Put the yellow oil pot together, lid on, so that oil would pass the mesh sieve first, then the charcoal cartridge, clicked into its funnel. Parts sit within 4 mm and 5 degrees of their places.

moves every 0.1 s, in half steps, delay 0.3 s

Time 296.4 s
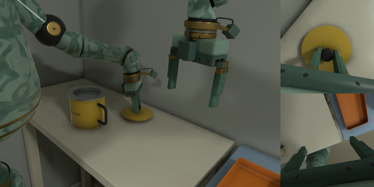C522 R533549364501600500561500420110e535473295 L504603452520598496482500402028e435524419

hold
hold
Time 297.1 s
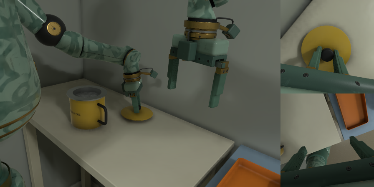C522 R533549364501600500561500420110e535473295 L503602452520598496482500402028e434524418

L460400483e458530496
L455404480e454526511
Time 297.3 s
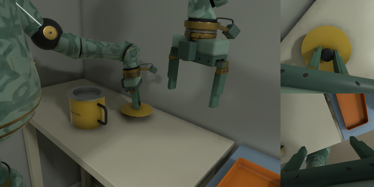C522 R533549364501600500561500420110e535473295 L503596452520598496482500402028e432527415

L448414476e451524519
L429442468497500500500e435530514
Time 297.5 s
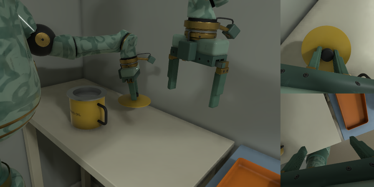C522 R533549364501600500561500420110e535473295 L499586450521598497482500402028e428531412

L410470461e416536505
L399488458e407536498
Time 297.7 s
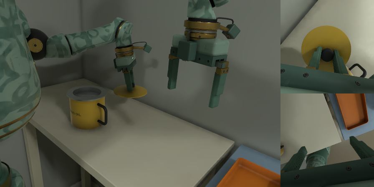C522 R533549364501600500561500420110e535473295 L495576448521598497482501402028e422534413

L396494458e404530496
L401498459e405522494
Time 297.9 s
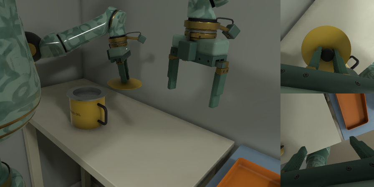C522 R533549364501600500561500420110e535473295 L488569445521598497482501402028e416537414

L409500462e411516489
L431508472e433510483
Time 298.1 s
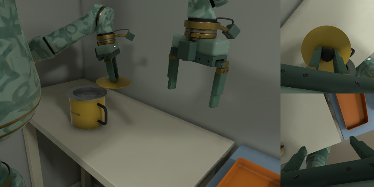C522 R533549364501600500561500420110e535473294 L478567441521598497482501402028e406541414

L459516482
L482512494
